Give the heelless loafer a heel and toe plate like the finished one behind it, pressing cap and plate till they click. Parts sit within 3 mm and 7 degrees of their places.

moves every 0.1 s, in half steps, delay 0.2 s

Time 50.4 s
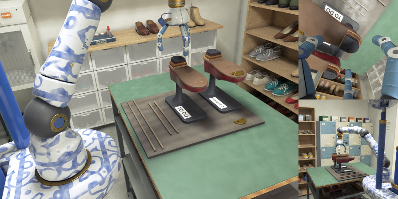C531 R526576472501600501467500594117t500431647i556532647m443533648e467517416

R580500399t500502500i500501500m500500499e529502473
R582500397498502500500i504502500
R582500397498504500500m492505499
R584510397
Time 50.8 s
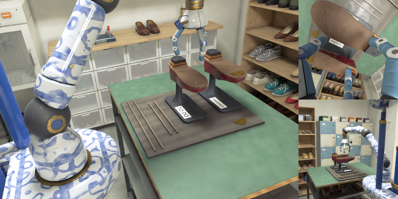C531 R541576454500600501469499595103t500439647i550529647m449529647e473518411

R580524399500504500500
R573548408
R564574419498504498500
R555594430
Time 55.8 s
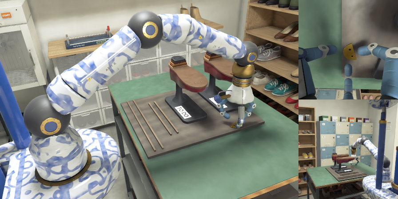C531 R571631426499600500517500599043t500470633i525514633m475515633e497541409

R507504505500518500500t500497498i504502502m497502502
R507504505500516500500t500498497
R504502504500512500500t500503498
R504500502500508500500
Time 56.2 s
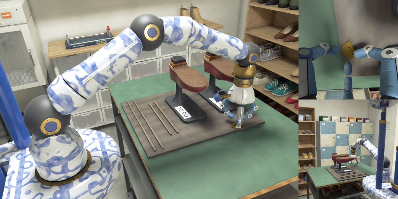C531 R573632427499600501529500596038t500469634i522512632m478513632e498543410

hold
hold
hold
R500512500
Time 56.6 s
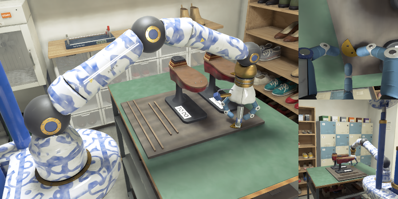C531 R573632427499600501534500594039t500472633i523513632m477514632e499544410

R500524500
R502528500
R502522500502498498500e501508508
R500514500
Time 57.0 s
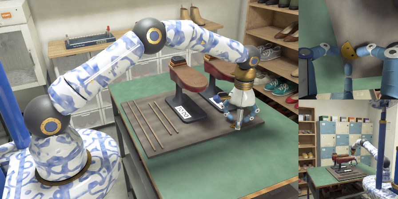C531 R574636427499600501534500594039t500472633i523513632m477514632e499546410

R500506500500500500500
R500500500
hold
Rt500504500i498499500m502499500
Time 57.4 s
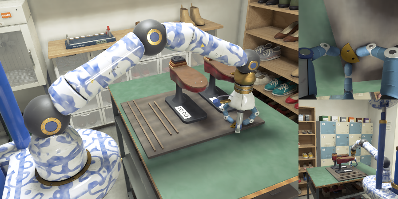C531 R574638427500600501533499594038t500473633i523513632m477514632e499547411

Rt500506500i496498500m504497500
hold
Rt500504500i496498500m504497500
Ri496498500m504498500
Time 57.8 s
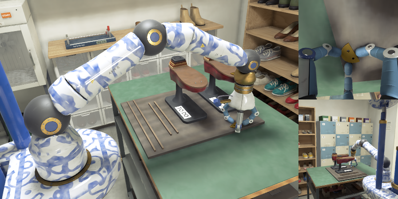C531 R574638427500600501533499594031t500478633i521512632m480512632e499547411

Rt500498500i500500501m500500501
Rt500500498i498499498m503499498
Rt500501498i496498497m504498497
hold
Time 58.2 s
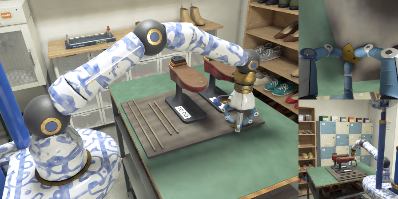C531 R574638427500600501533499594029t500477632i520511633m481511633e499547411

Rt500503499i495498498m505497498
hold
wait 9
R500480500
R498454500i496497499
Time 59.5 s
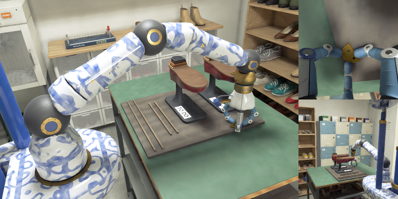C531 R574638427500600501533499594028t500478632i519511632m481511633e499547411

R484420498500508500500
R470396497500518500500
R462378498500524500500
R462372500498524500500
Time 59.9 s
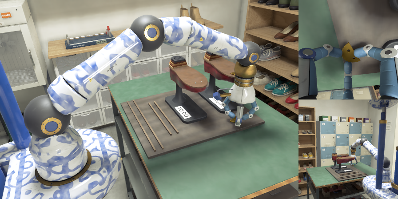C531 R572626427500600501537499593028t500477632i519510633m481511633e494538410

R458374504498524502500
R447384509500526502500
R425416516500526502500
R407450519500524502500
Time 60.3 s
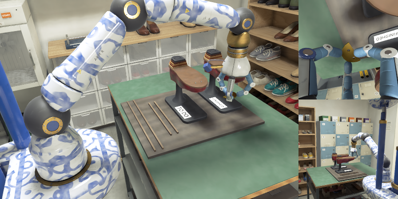C531 R563600427500600501553499585028t500477632i519510633m481511633e483524408

R417482516498518502500
R441500510498512502500e452472503
R470506505
R488502503500502502500
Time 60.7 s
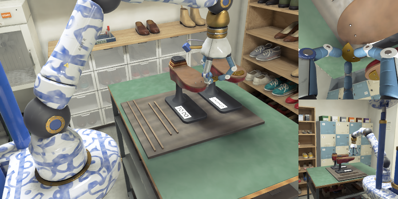C531 R547592431501600501565499576028t500477632i519510633m481511633e469514408

hold
hold
R488500503
R477500506
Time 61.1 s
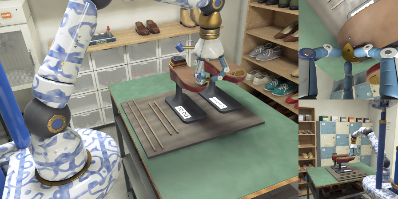C531 R544592431500600501566499575028t500477632i519510633m481511633e468513408

R473502507502502500500
R476508504
R486512503
R496512500
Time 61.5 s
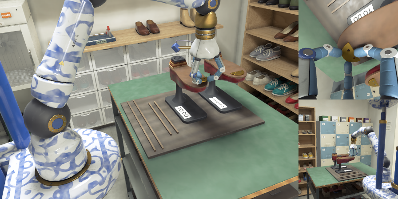C531 R540593432500600502567499574028t500477632i519510633m481511633e465511407

R500510500
hold
hold
Ri497498499m504498498
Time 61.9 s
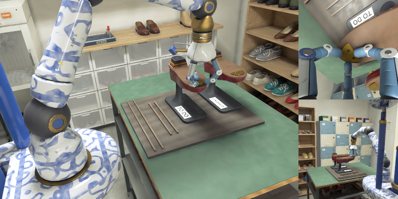C531 R539595433500600502567499574028t500477633i519510632m481510633e465511407

Rt500501499i499499499m501499499
R500500500t500499500i501500500m499500500
Rt500498500i501501500m499501500
Rt500497500i502501500m498502500
Rt500497500i503502500m497502500
Ri503502500m497502500
hold
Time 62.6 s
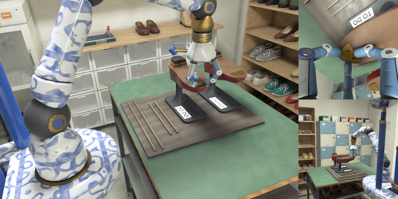C531 R539595433500600502567499574032t500475633i520511632m479511633e465511407

hold
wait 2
R500498500
R500494500
R498490502
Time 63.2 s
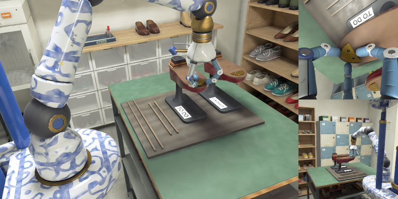C531 R539595433500600502567499574036t500474632i523513632m477513633e465511407

R496488504
R496492504
R500496502
hold
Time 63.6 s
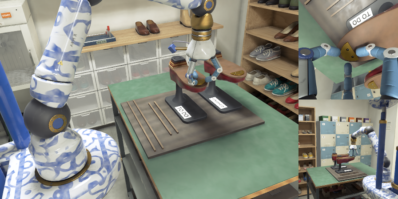C531 R538593433500600502567499574036t500474632i523513632m477513633e464511407

R500500500
Rt500504500i498499500m503499499
Rt500506500i493496500m508496499
Rt500506500i491495500m510495500
Ri496498500m504498500
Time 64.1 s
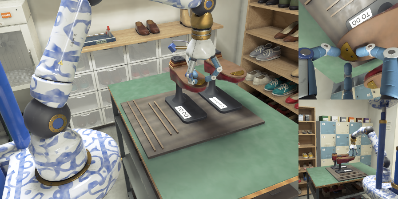C531 R538593433500600502567499574034t500476633i522512632m478512633e464511407

Rt500503500i496498500m504498500
hold
Rt500503500
Rt500499500
